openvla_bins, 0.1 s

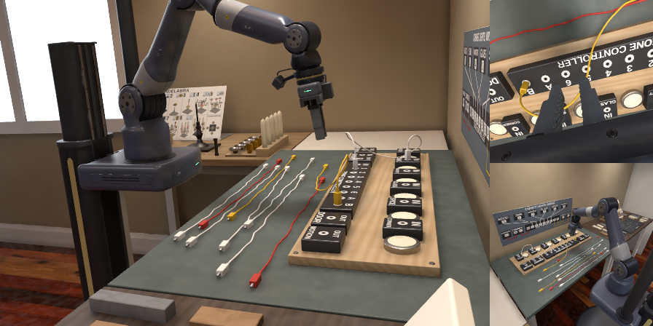R 178 -70 1081, 22 96 18, 30 -24 92, 21. Base. Camera 1187, -7 -97 -22

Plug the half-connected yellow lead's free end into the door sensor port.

131 126 141 134 144 142 48 128 128 128
